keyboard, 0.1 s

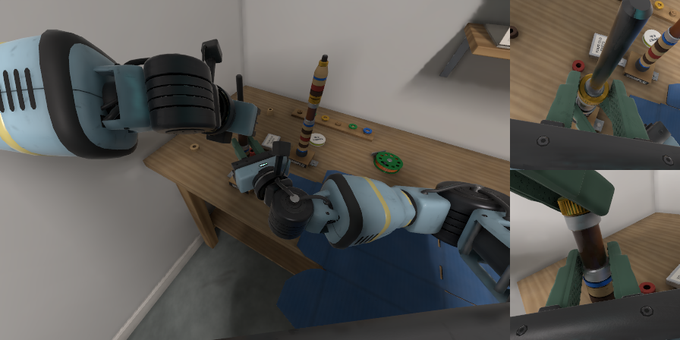R -29 306 357, -43 0 90, 90 0 43, 27. L -28 247 353, 26 65 72, 94 0 -34, 31. Base. Head -6 49. Camera 1259, 0 75 66, 100 0 0

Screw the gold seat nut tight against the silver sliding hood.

R> x14 L> x10
